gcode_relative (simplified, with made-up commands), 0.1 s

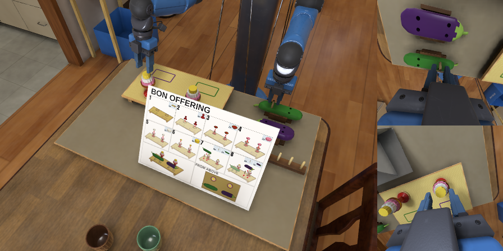R 468 -268 921, 17 -3 -98, -16 -99 0, 43. L 348 218 835, -8 0 -100, 1 -100 0, 20. Base. Camera 1095 247 1595, -53 -29 -80, -44 90 -3

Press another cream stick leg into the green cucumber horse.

T2 G91 G1 X12.4 Y9.6 Z9.2
